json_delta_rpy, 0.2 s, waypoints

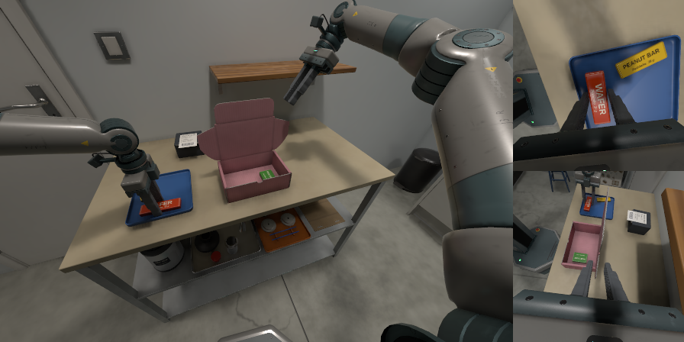R 730 -261 279, -7 58 -81, 99 12 0, 26. L 566 225 19, 0 0 -100, 100 7 0, 44. Base. Camera 139 -18 485, 75 -16 -65, -21 -98 0

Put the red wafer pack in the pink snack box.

{"right": {"position": {"x": 0.0, "y": 0.0, "z": -0.1}}, "left": {"position": {"x": 0.0, "y": -0.3, "z": -0.2}, "rotation": {"roll": 0.0, "pitch": 0.1, "yaw": 0.4}, "grip": 0.28}, "base": {"forward": 0.0, "left": -0.1, "turn_left": 0.0}}
